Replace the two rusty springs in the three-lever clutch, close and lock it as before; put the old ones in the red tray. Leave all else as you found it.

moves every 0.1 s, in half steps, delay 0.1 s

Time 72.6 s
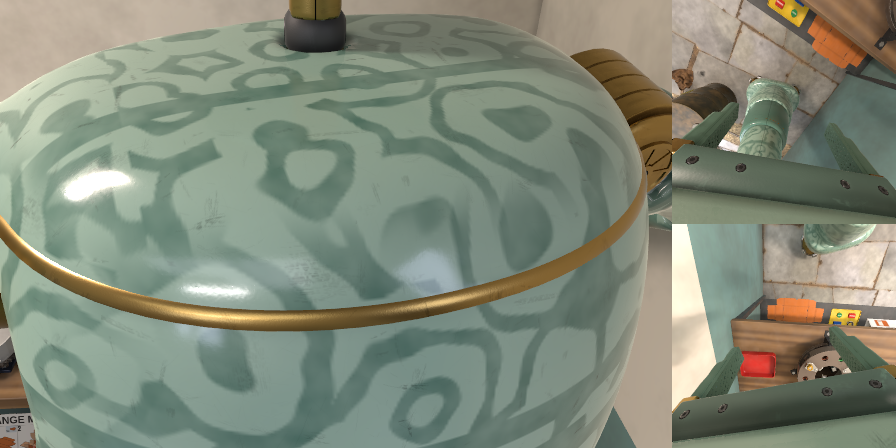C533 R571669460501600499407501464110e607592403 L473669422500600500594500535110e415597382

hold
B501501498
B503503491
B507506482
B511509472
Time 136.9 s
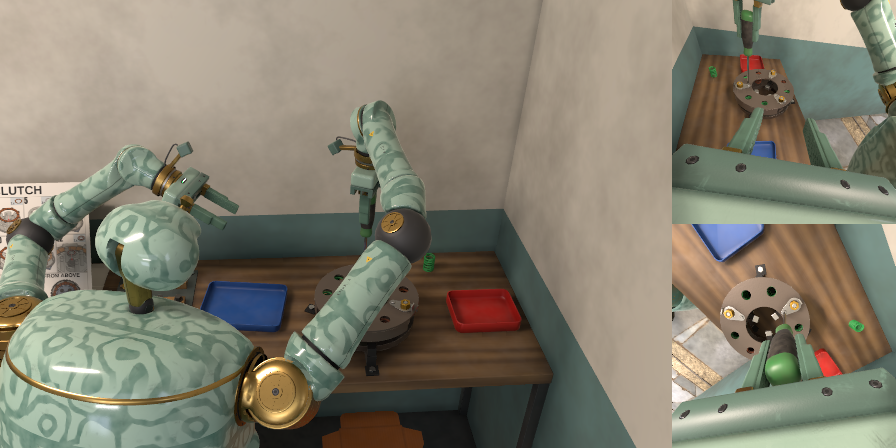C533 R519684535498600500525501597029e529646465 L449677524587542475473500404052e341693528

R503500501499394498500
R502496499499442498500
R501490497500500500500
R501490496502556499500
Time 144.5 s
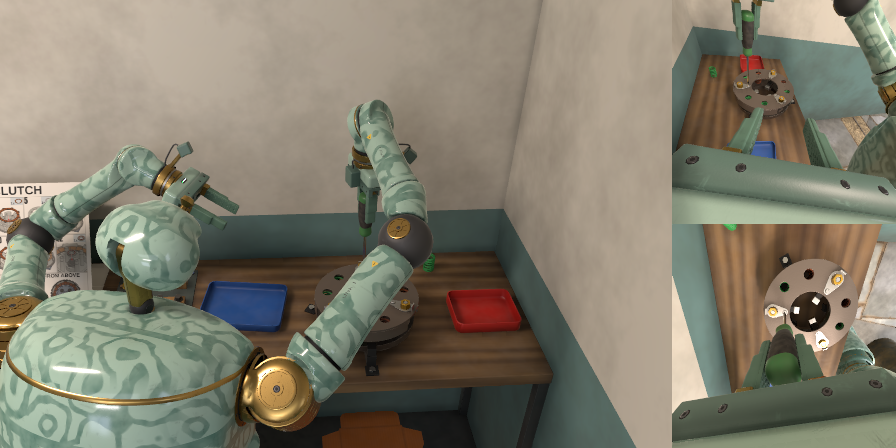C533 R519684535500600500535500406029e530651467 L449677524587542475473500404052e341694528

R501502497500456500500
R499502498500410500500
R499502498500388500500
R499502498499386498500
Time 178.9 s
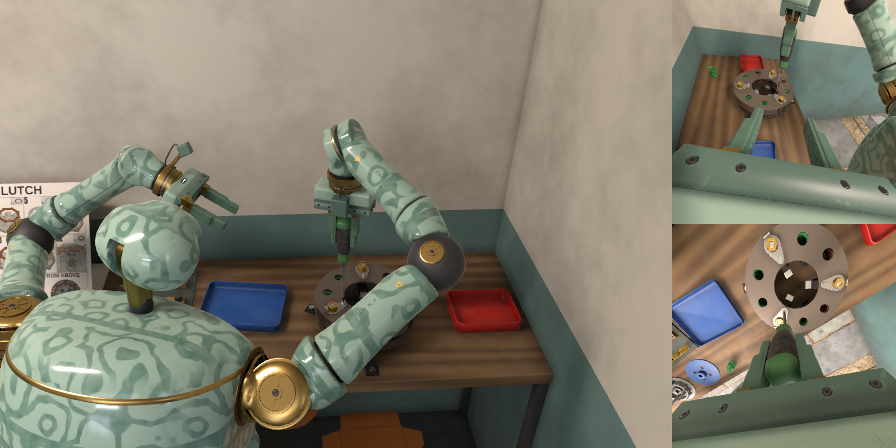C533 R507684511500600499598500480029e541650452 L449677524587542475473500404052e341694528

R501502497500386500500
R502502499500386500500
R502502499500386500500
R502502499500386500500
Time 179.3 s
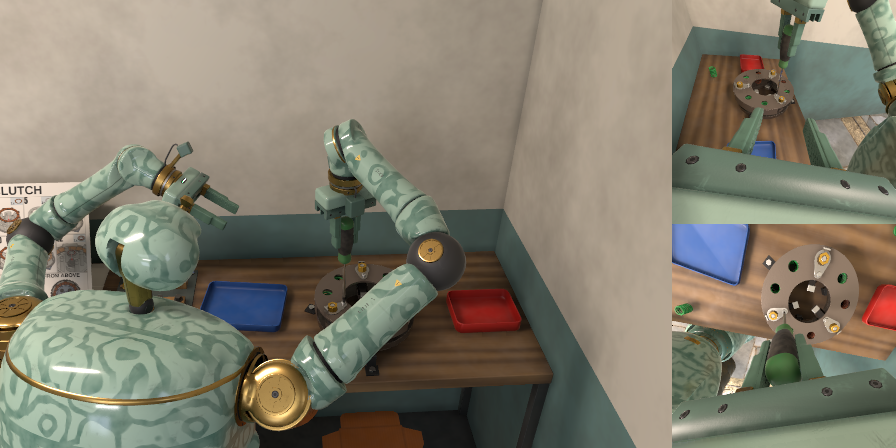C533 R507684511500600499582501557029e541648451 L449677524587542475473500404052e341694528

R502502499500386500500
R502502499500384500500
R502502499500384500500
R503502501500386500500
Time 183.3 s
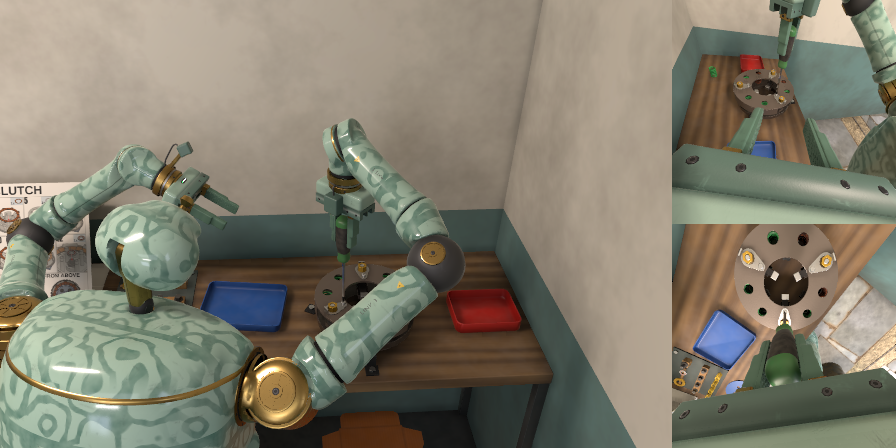C533 R507684512500600499582500443029e541652453 L449677524587542475473500404052e341693528

R501502496500386500500
R501502496500386500500
R501502497497386499500
R501502497499386498500
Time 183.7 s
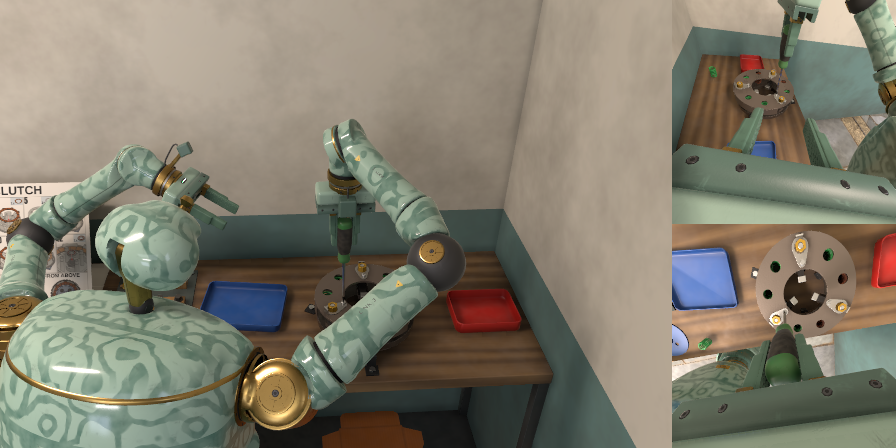C533 R507683511499600499598501520029e541650452 L449677524587542475473500404052e341693528

R503502497499386498500
R504502499500386500500
R504502499499384498500
R504502499499384498500
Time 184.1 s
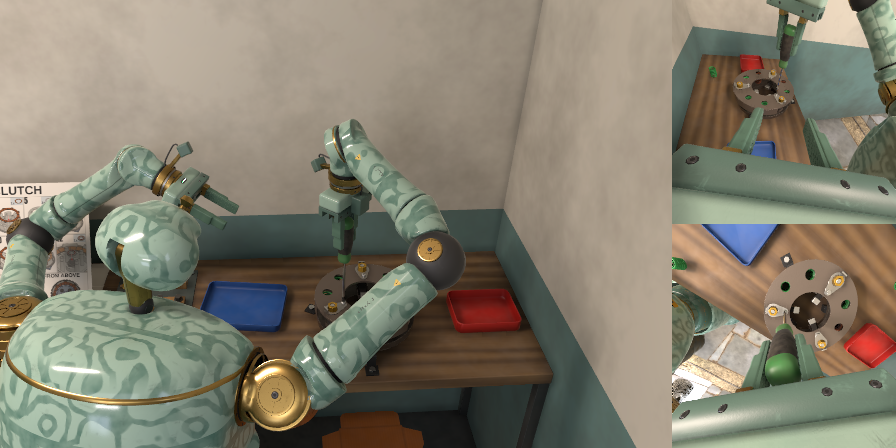C533 R507683511499600499553501585029e541648450 L449677524587542475473500404052e341693528

R504502501499386498500
R504502501499386498500
R503502501499394498500
R503502501502432499500
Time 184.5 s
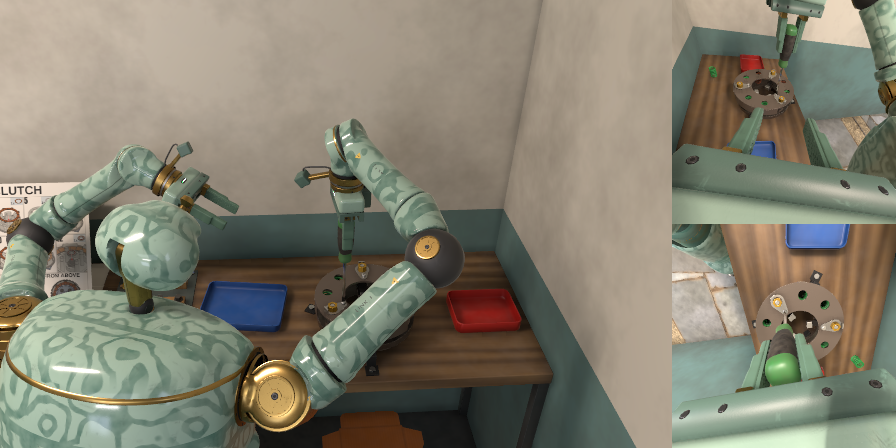C533 R508683511500600498474501597029e540646449 L449677524587542475473500404052e341693528

R502502499502472499500
hold
hold
R503500501499508498500
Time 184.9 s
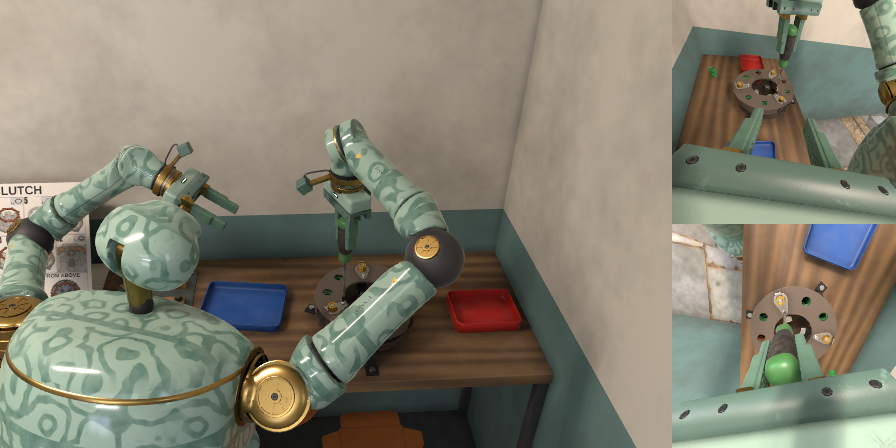C533 R508683511500600499455501589029e540646449 L449677524587542475473500404052e341693528

R503496501500516500500
R504484499502524499500
R506474498502534499500
R515474499500566500500
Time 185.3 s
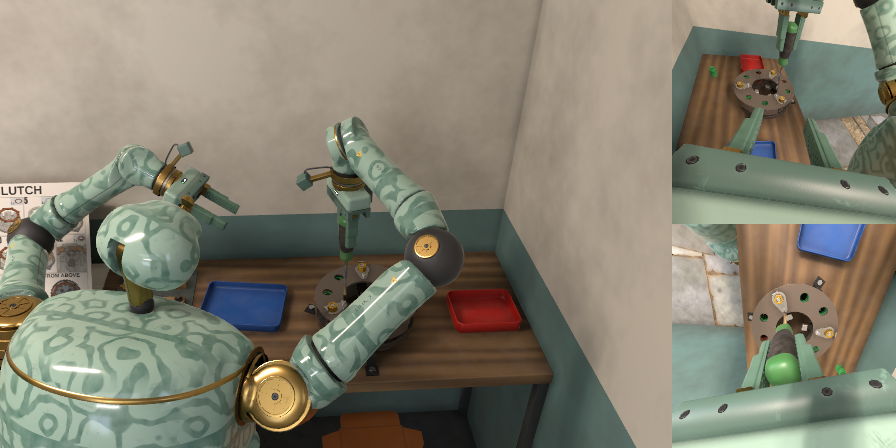C533 R508682511500600499467501595029e539645449 L449677524587542475473500404052e341694528

R523482501500598500500
R528486501502616499500
R528486501502620499500
R528486501500620500500
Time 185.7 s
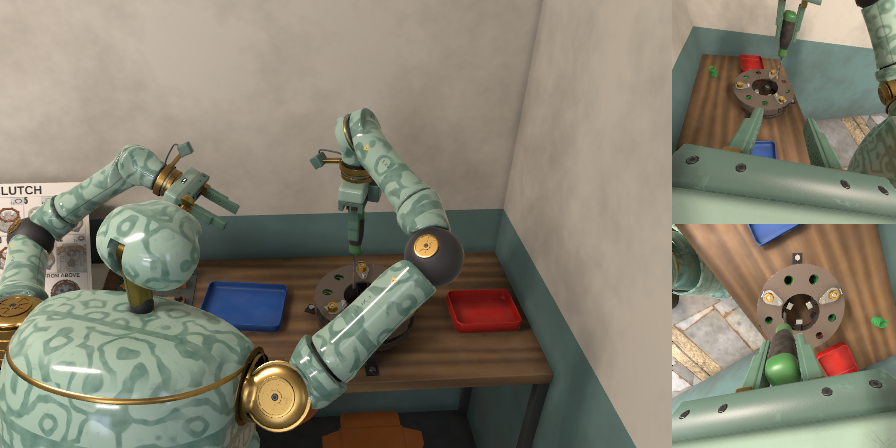C533 R513678512500600499537501593029e539645448 L449677524587542475473500404052e341693528

R528486503500618500500
R528488501500618500500
R528490501501620497500
R528492501501620497500
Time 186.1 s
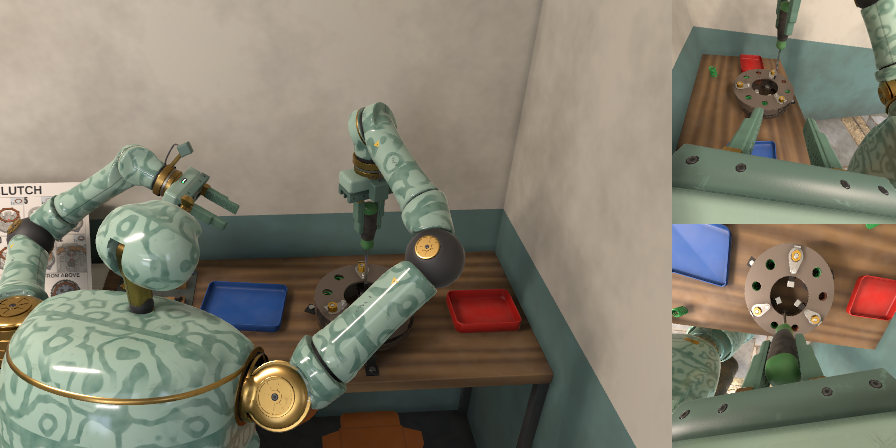C533 R520675512500600499598500522029e540645448 L449677524587542475473500404052e341693528

R526496502500618500500
R528498503500618500500
R528498503502620499500
R528500501502620499500
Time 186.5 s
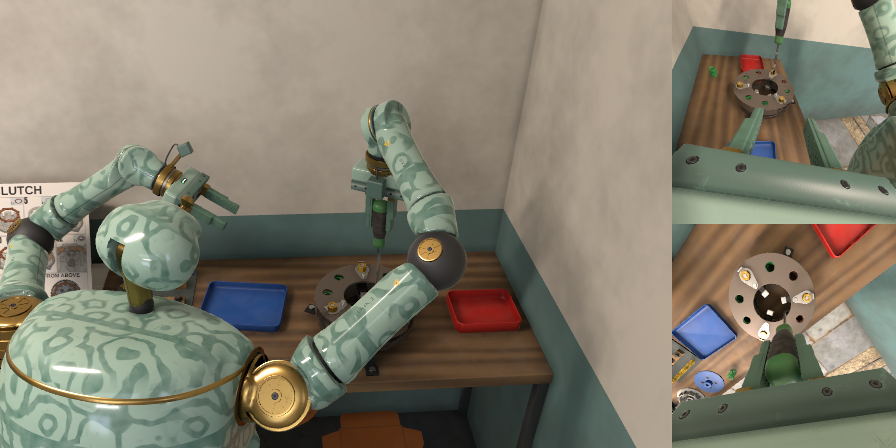C533 R525675513500600498586500449029e541647449 L449677524587542475473500404052e341693528

R528502501500620500500
R528502501500618500500
R528504501500614500500
R521512501500592500500
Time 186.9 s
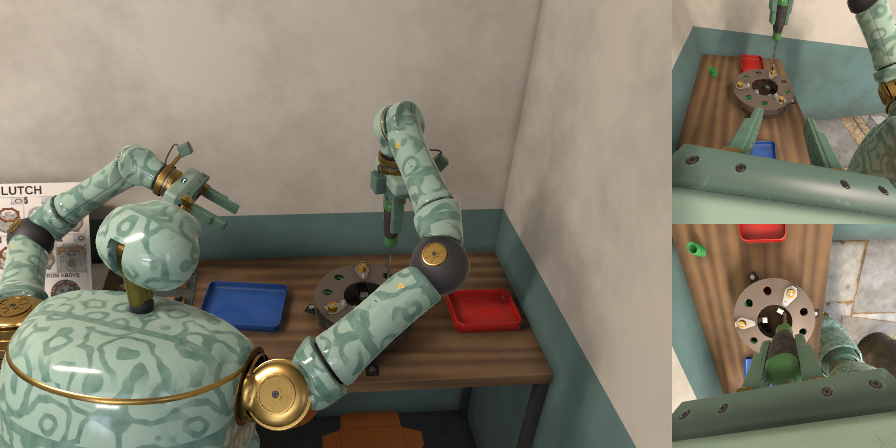C533 R531676514500600499518499402029e542649449 L449677524587542475473500404052e341693528

R515520501500564500500
R506516500499534498500
hold
R499498498
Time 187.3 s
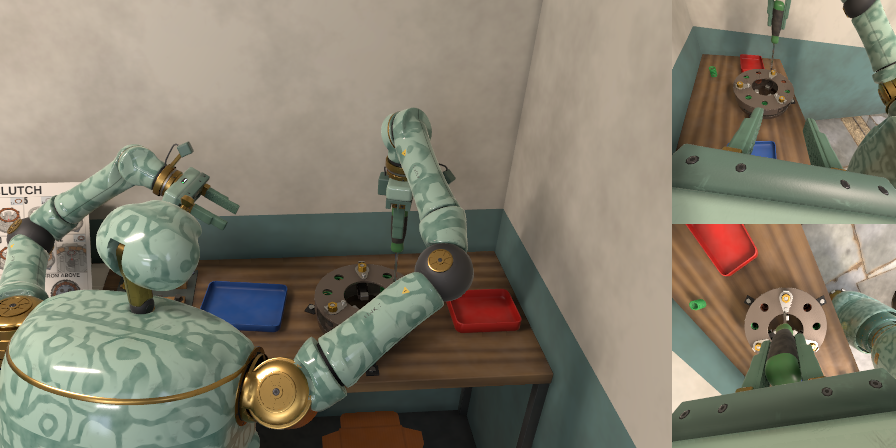C533 R534679514500600498477499403029e544653450 L449677524587542475473500404052e341693528

R499498498
R499502498501498502500
R499516496503484501500
R499528496503472501500
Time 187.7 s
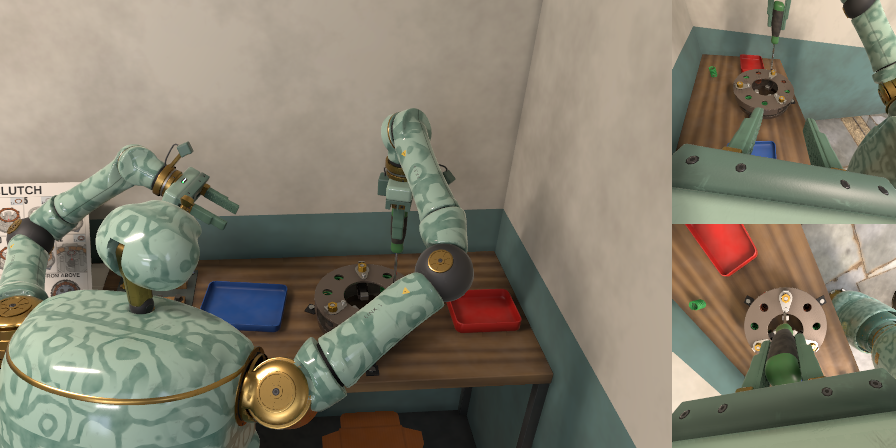C533 R534680514499600499479499402029e544653450 L449677524587542475473500404052e341693528

R499524496500478500500
R499512498
R497504499
R499502496
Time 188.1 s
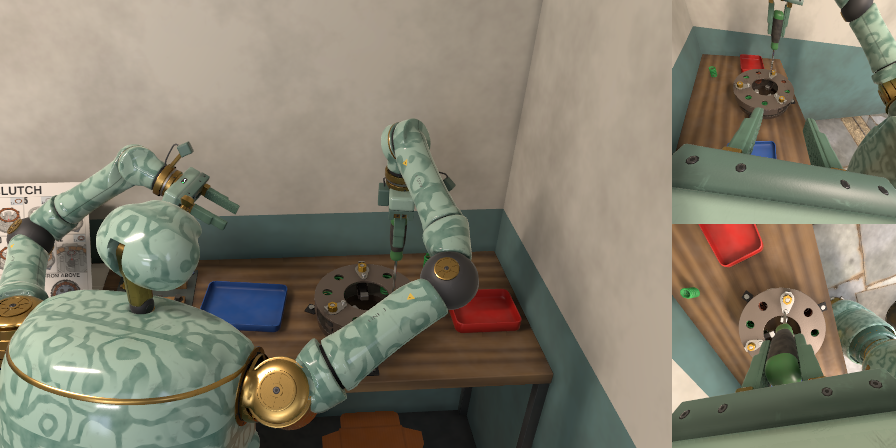C533 R534684514500600499491499400029e546656449 L449677524587542475473500404052e341693528

R499502492
R501502489
R501502489498500501500
R501502489
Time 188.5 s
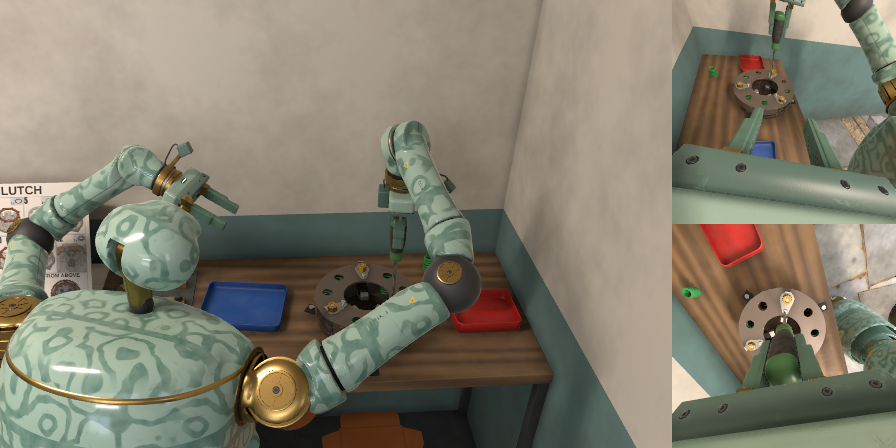C533 R534684513499600501491501400029e547657448 L449677524587542475473500404052e341693528

R499504498
R497504505
R497504505
hold
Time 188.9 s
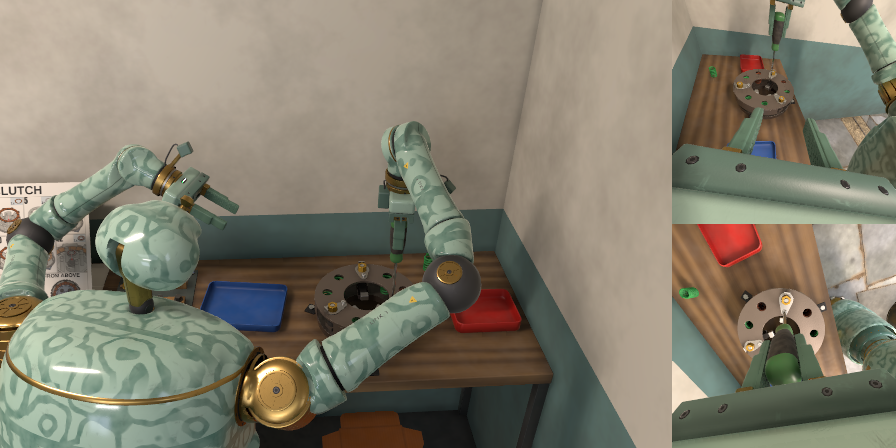C533 R534685513500600499491499400029e547657448 L449677524587542475473500404052e341693528

hold
R501502497501456502500
R501502497500410500500
R499502498500388500500
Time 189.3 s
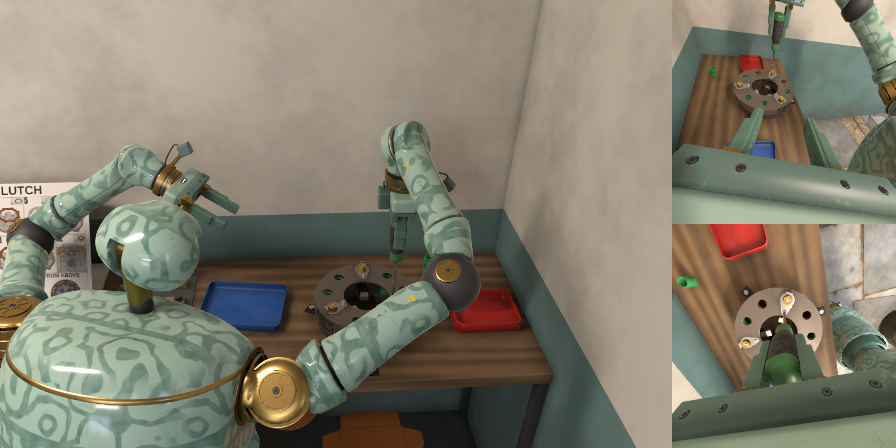C533 R534685513499600500511500401029e547657448 L449677524587542475473500404052e341694528

R499502498500384500500
R499502498500384500500
R501502497500384500500
R501502497500386500500
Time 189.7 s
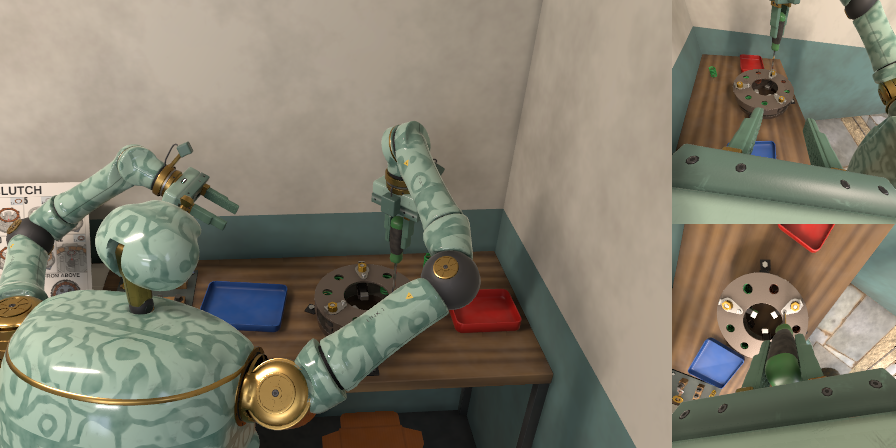C533 R534685513499600500580501441029e546654446 L449677524587542475473500404052e341694528

R501502497500386500500
R501502497499386498500
R501502497499384498500
R502502499500384500500
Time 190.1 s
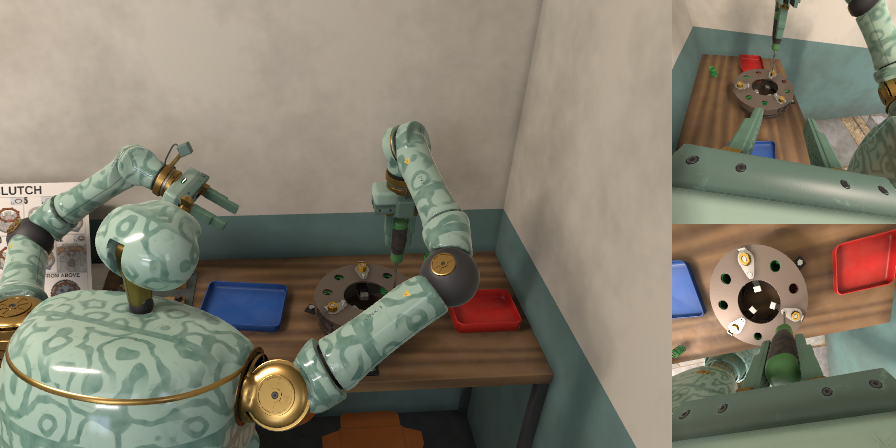C533 R534685512499600500598501518029e546652445 L449677524587542475473500404052e341694528

R502500499500384500500
R502500499499386498500
R502500499501386497500
R502500499502386499500
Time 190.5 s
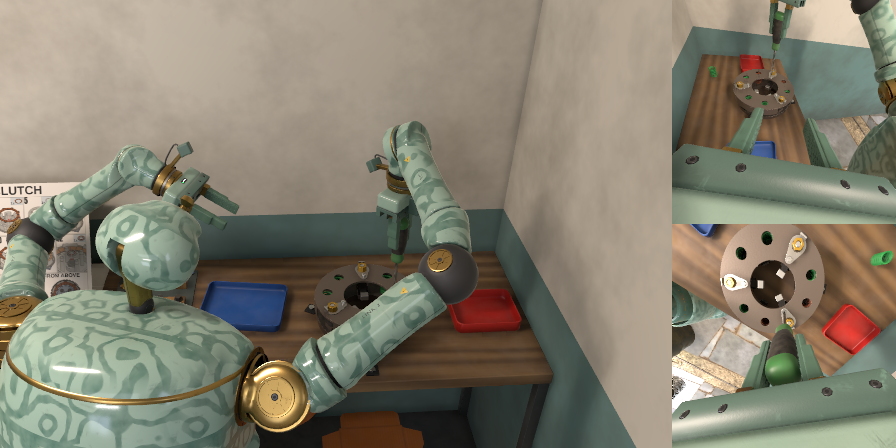C533 R534685512499600499553501585029e545650444 L449677524587542475473500404052e341694528

R502500499500386500500e501502502
R501500502500386500500
R500500500500396500500
R499496498
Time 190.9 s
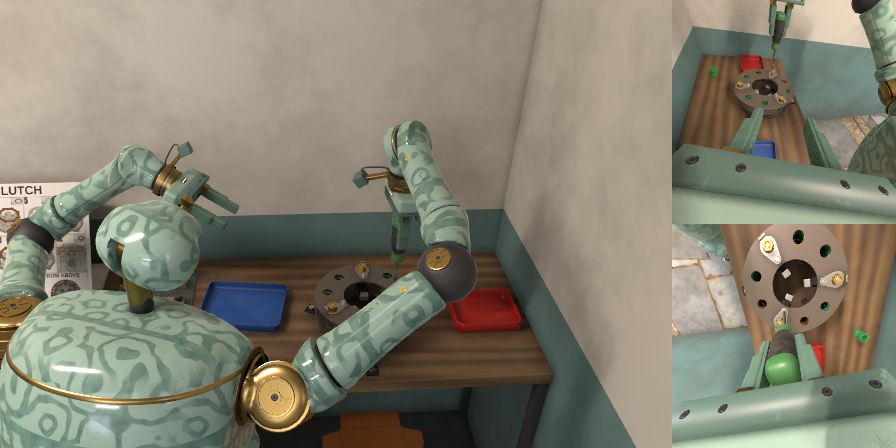C533 R535685513499600499474501597029e544649444 L449677524587542475473500404052e341694528

R499490498500502500500
R498490501500556500500
R498494501500590500500
R500498500500604500500
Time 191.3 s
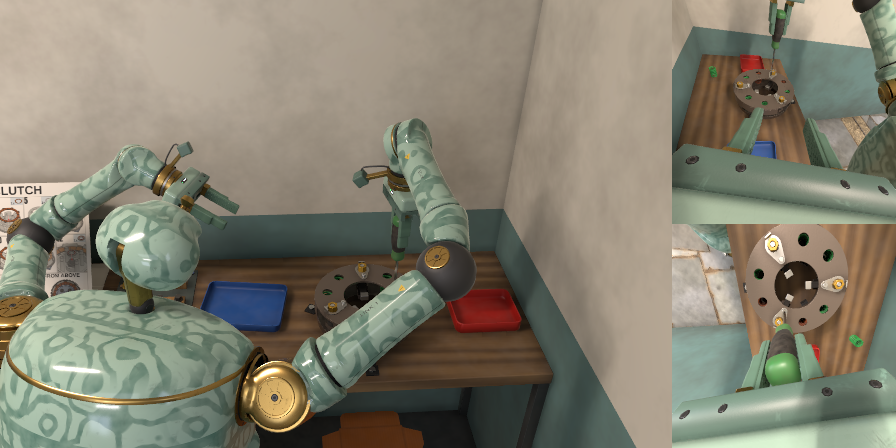C533 R534683513499600499485501599029e544648444 L449677524587542475473500404052e341693528

R500498500500608500500
R499498498500608500500e508516506
R499498496500608500500
R499500498500608500500
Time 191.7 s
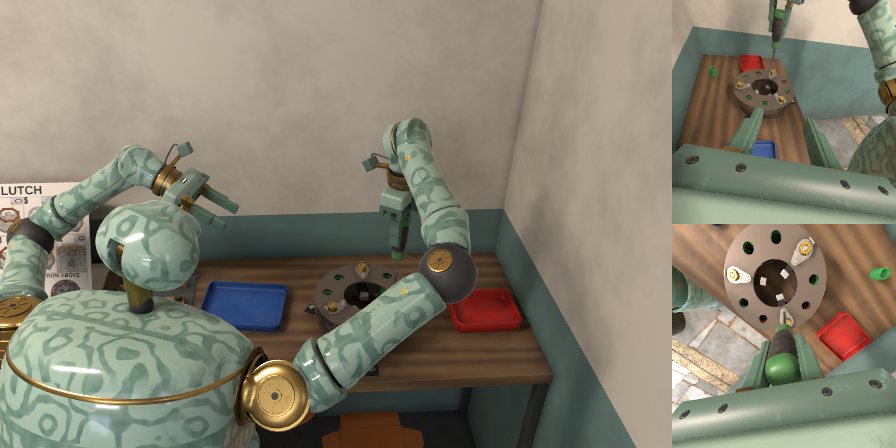C533 R534683513499600499559501581029e545650445 L449677524587542475473500404052e341693528

R499500498500608500500
R499500498500608500500
R499498498500608500500
R497498499500608500500
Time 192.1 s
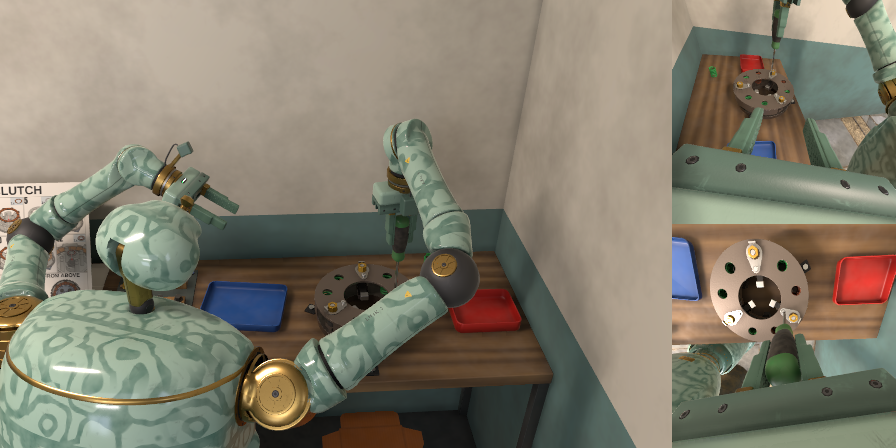C533 R535684513499600499599501516029e546653446 L449677524587542475473500404052e341693528

R497498499500608500500
R499498498500608500500
R499500498500608500500
R499500498500608500500
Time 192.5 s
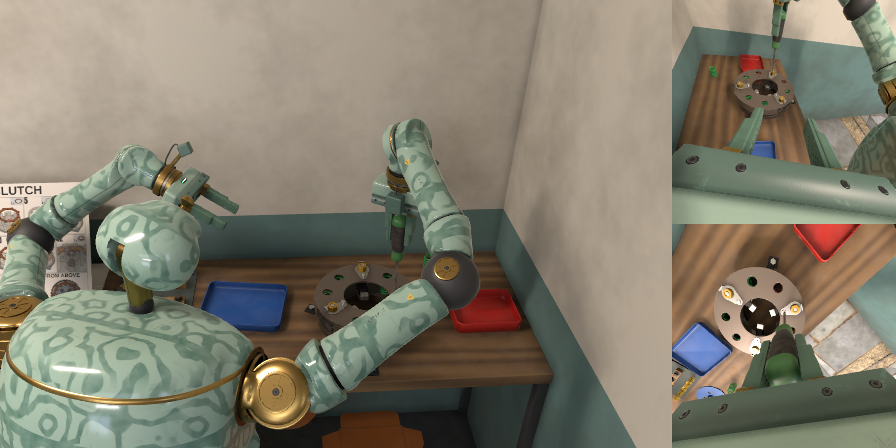C533 R534683513499600499581500442029e547655447 L449677524587542475473500404052e341693528

R497500497500602500500
R497502499500566500500
R498502501
R497502503
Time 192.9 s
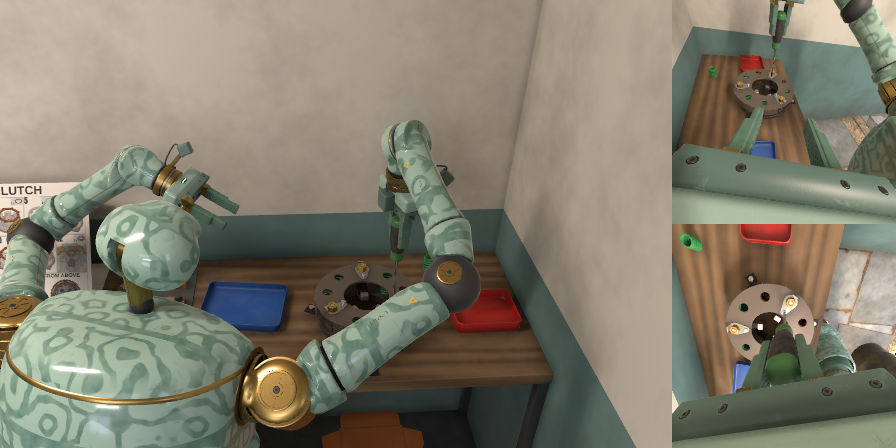C533 R534684513499600499535500407029e547658448 L449677524587542475473500404052e341694528

R496500506
R494500508
R496500506
R500502500503500501500
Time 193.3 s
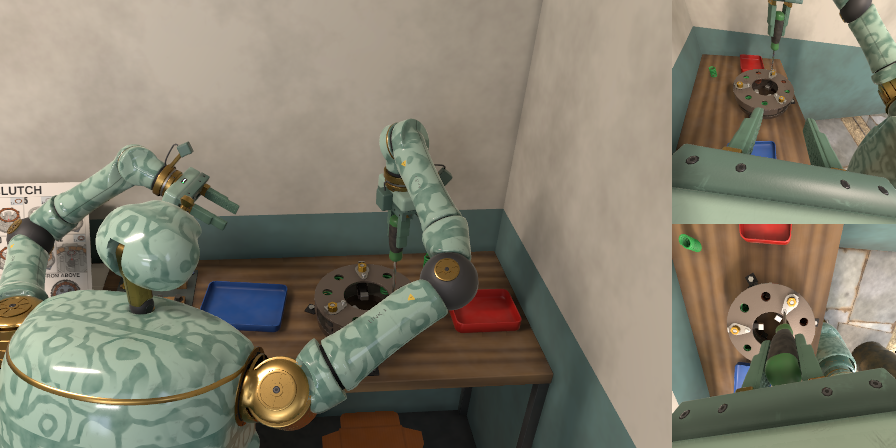C533 R534684514500600498535498407029e547657449 L449677524587542475473500404052e341694528

R502502493
R502502493
hold
hold
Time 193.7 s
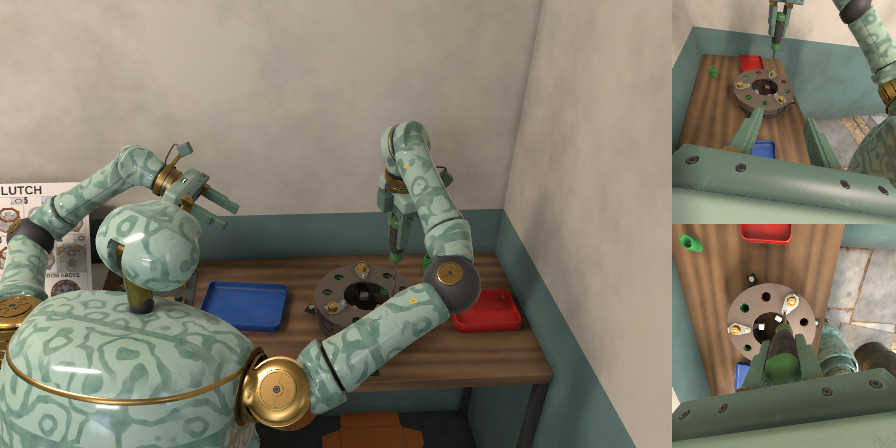C533 R534684513499600500535500406029e548658448 L449677524587542475473500404052e341694528

R500502500498454501500
R500502500498410501500
R499502498498388501500
R499502498500388500500
